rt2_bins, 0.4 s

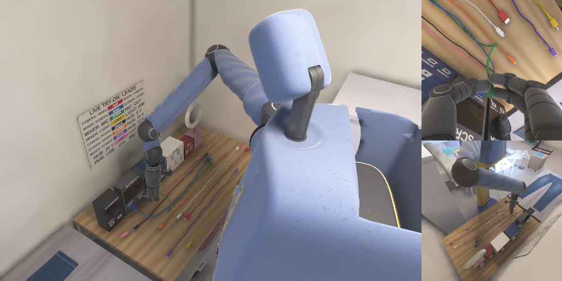R 576 -356 144, 6 2 -100, -40 92 0, 0, tips 0 -13 158, 15 4 160, -15 12 161. Base. Camera 96 514 1234, 19 -76 -61, -96 -28 4

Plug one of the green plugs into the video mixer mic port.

0 123 81 124 129 126 73 254 128 127 129 128 129 129 128 129 129 128 128 128
